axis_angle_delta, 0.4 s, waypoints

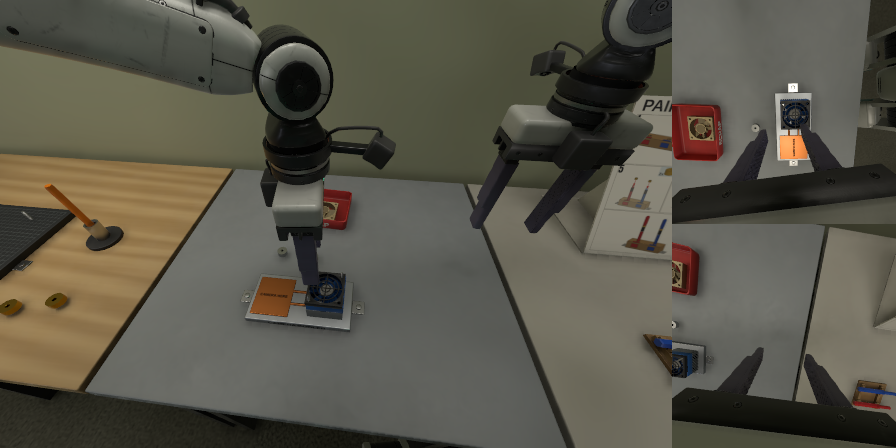R 409 -292 148, 0 0 -100, -18 -98 0, 74. L 391 14 104, 0 0 -100, -100 6 0, 60. Base. Head -4 46. Camera 150 -6 428, 69 -5 -72, -7 -100 0

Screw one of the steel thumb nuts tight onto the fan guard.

right position: 0.0 0.0 0.0
left position: 8.6 6.2 -4.1; rotation: 0.00 0.00 1.00 14.1; gripper: 5.1
base: 0.0 0.0 0.0
